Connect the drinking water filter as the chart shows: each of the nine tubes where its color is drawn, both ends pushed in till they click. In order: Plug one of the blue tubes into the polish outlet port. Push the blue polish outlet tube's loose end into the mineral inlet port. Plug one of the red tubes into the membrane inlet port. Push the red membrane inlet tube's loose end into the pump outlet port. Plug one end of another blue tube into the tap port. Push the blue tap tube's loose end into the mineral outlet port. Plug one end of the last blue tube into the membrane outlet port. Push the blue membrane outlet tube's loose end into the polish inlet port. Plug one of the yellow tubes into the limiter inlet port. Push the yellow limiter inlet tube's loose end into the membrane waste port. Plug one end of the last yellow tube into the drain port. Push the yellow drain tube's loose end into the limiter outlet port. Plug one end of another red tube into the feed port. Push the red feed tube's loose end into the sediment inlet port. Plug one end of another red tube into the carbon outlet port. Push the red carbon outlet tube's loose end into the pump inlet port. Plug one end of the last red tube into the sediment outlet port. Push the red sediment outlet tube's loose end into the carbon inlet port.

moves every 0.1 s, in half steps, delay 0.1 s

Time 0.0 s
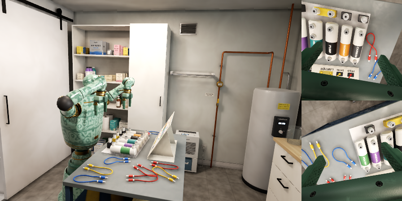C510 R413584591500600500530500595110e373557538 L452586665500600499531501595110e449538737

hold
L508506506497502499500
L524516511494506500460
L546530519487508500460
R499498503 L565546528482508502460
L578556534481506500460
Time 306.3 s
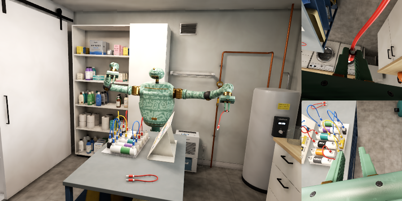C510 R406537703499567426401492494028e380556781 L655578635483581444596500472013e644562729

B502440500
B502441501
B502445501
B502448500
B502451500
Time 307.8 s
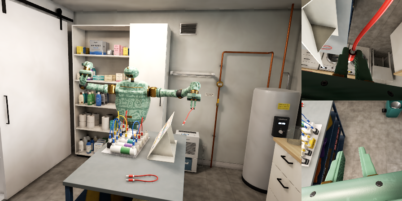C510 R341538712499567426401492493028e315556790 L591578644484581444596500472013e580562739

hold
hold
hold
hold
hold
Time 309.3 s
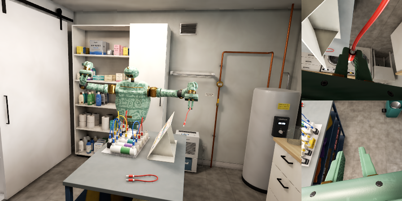C510 R341537712499567426401492493028e315556790 L586580650486582445595496469013e583563746

L452512547509532476500
L450510547509532476500
L450510549509532476500
L450508547512532477500
L449508545512532477500
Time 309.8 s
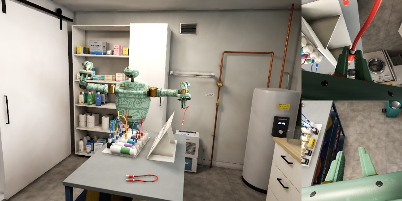C510 R341538712499567426401492494028e315556790 L573583662491588454580478444013e586562754

L447506544512532477500
L449504543510532480500
L446504542511534482500
L448504541514536483500
L447502538514536483500
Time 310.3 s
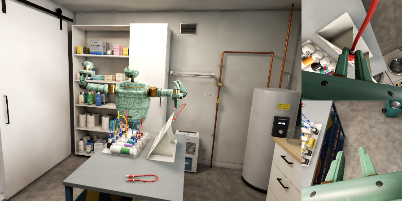C510 R341538712499567426401492494028e315556790 L560585673498593464555471422013e586562755

L446502536512536484500
L446502534510536486500
L449502533511536488500
L449502531511536488500
L448502527511538488500
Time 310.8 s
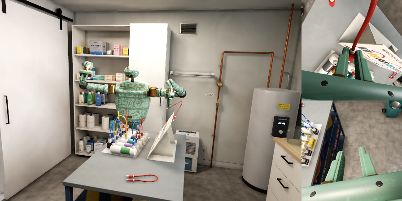C510 R341538712499567426401492494028e315556790 L546586683501596474522474406013e585562750

L447502525510538491500
L448502522508538493500
L450502522509538495500
L452502519510538497500
L450504516508540498500
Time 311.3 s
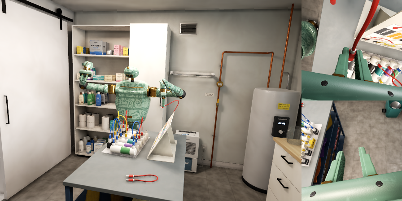C510 R341538712499567426401492494028e315556790 L531586690501598482483483403013e581562741

L450504514504540499500e486492475
L452504513504540501500
L453504511503540501500
L454504508501538504500
L453506504501538504500
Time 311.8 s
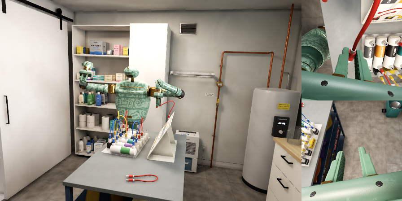C510 R341538712499567426401492494028e315556790 L518588693497599486449486415013e577562734

L453506504499540504500
L454508502497540505500
L456508499496538508500
L458510499496538508500
L459508496494538508500
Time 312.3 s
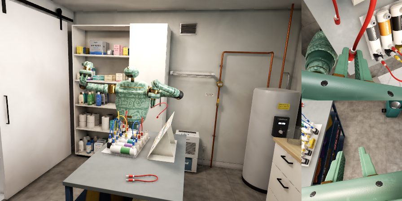C510 R341538712499567426401492494028e315556790 L506590693488598487423482439013e573564729

L461510495492538509500
L460512494490538509500
L460512494488538510500
L462512491488536510500
L462514491489536512500
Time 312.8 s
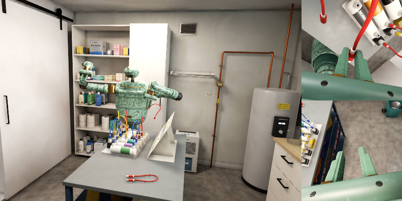C510 R341538712499567426401492493028e315556790 L495593692476596486408473471013e570567725

L463514490487536511500
L465516488485536511500
L465516488483534512500
L465516488483534512500
L467516487483534512500
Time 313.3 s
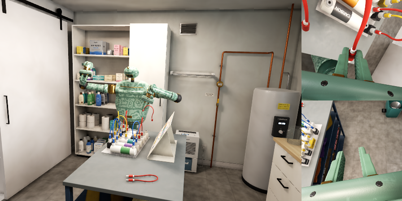C510 R341538712499567426401492493028e315556790 L486597689463592484407463502013e569571725

L468518485481534512500
L468520485479532513500
L468520485478532511500
L468520485476530512500
L470522484476530512500
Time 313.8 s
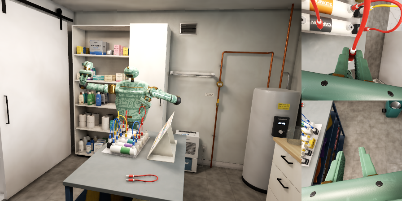C510 R341538712499567426401492493028e315556790 L477603684448584482419458540013e568578724

L472522484476530512500
L472522484476530512500
L472524484474528512500
L474524483473528513500
L474524483473526513500
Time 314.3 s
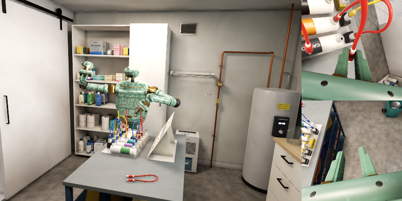C510 R341538712499567426401492493028e315556790 L469609680435573481438463569013e567585725

L476524484473526513500
L476524484472524511500
L479526486472524511500
L479526486470524511500
L481524487470522511500
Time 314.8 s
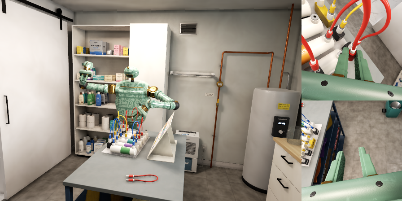C510 R341538712499567426401492493028e315556790 L463615676424562481458476588014e565590726

L484524488468522512500
L484522490470520511500
L489520493478516509500
L494518494485510505500
L497512497490504503500
